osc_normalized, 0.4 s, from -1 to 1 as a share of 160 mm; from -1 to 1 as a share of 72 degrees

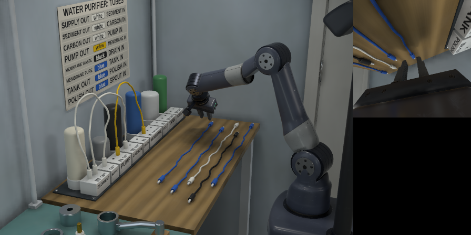R 521 -269 867, 3 -62 -78, 99 -8 10, 26. Base. Camera -53 1498 1526, 35 -87 -34, -93 -37 0

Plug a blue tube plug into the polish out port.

[-0.018, -0.103, -0.107, -0.067, 0.068, 0.061, 0.52, 0.000, 0.000, 0.000]
